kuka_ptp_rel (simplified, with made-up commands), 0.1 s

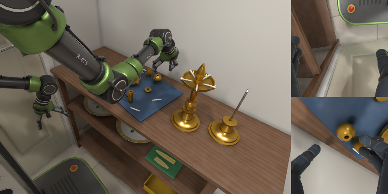R joints -14 27 76 -17 -64 -127, 702 -57 925, 14 29 -95, -87 49 2, 67, tips 0 -43 146, 12 41 146, -12 41 146. L joints -11 -35 100 0 -95 0, 159 206 677, 17 -3 -98, -97 17 -17, 126, tips 0 75 145, 12 -74 147, -12 -74 147. Torso joints 674. Base. Camera 30 -569 1466, 55 51 -67, 72 -69 7

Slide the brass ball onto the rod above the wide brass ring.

R: PTP_REL {A1 -0.24, A2 -0.05, A3 -0.28, A4 -0.23, A5 0.23, A6 0.37}
R: GRIP(67.2)
